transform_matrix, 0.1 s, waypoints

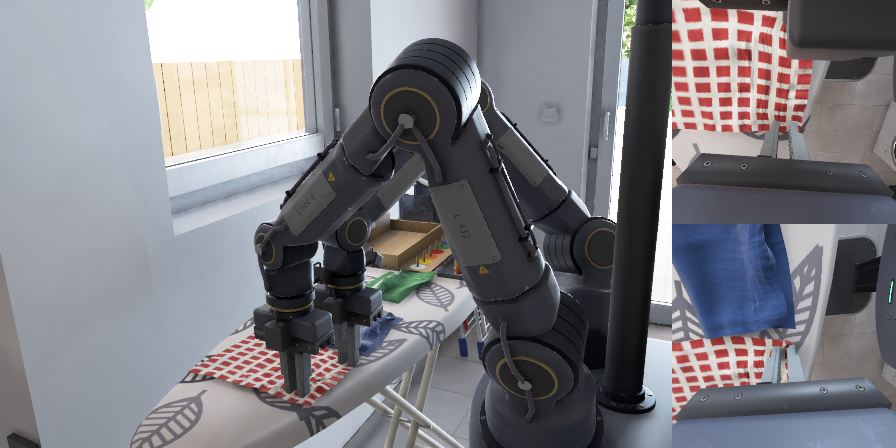R 373 123 934, 0 0 -100, -100 1 0, 9. L 389 251 944, 0 0 -100, -100 7 0, 13. Base. Camera -66 877 1399, 49 -83 -26, -86 -50 -5
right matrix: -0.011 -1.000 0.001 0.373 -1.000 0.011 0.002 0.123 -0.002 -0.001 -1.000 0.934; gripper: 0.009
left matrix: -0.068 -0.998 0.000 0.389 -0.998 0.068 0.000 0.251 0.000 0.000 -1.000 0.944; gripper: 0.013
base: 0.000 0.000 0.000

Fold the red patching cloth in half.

right matrix: -0.015 -1.000 0.002 0.373 -1.000 0.015 0.000 0.123 0.000 -0.002 -1.000 0.930; gripper: 0.007
left matrix: -0.066 -0.998 -0.001 0.390 -0.998 0.066 0.000 0.251 0.000 0.001 -1.000 0.939; gripper: 0.038
base: 0.000 0.001 0.000
